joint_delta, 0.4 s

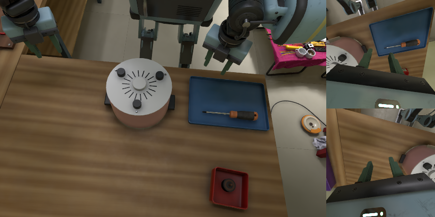R joints 112 82 -82 133 -84 96 -154, 340 -356 211, 0 1 -100, -44 90 1, 46. L joints 125 41 -96 134 98 -85 66, 335 138 206, 1 -1 -100, 45 89 0, 46. Torso joints 443. Base. Camera 718 -32 730, -40 4 -92, -7 100 7

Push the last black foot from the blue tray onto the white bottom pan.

R499499499500499500500500 L514577491526508490449500 B500500500
